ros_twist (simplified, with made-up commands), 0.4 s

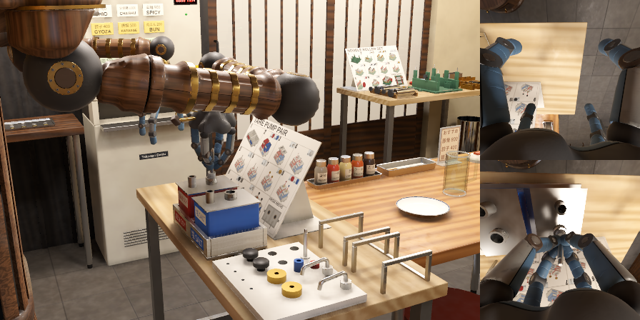R 521 223 177, 0 15 -99, 70 70 10, 4, tips 0 -10 179, 12 0 179, 0 13 179, -12 0 178. L 498 570 194, 1 -1 -100, -70 71 -1, 176, tips 0 98 179, 97 0 179, 0 -98 179, -98 0 179. Base. Camera -26 -1191 639, 39 87 -29, 91 -42 -2

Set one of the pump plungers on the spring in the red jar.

right_twist: {linear: {x: 0.000, y: 0.017, z: -0.010}, angular: {x: -0.31, y: 0.00, z: -0.02}}
right_gripper: {position: 0.000}
right_thumb: {thumb_x: 0.000, thumb_y: 0.000, thumb_z: 0.000}
right_index: {index_x: 0.000, index_y: 0.000, index_z: 0.000}
right_middle: {middle_x: 0.003, middle_y: -0.002, middle_z: -0.001}
right_ring: {ring_x: 0.000, ring_y: 0.000, ring_z: 0.000}
left_twist: {linear: {x: 0.000, y: 0.001, z: -0.001}, angular: {x: 0.00, y: 0.00, z: 0.00}}
left_gripper: {position: 0.176}
left_thumb: {thumb_x: 0.000, thumb_y: 0.000, thumb_z: 0.000}
left_index: {index_x: 0.000, index_y: 0.000, index_z: 0.000}
left_middle: {middle_x: 0.000, middle_y: 0.000, middle_z: 0.000}
left_ring: {ring_x: 0.000, ring_y: 0.000, ring_z: 0.000}
cmd_vel: {linear: {x: 0.000, y: 0.000}, angular: {z: 0.000}}
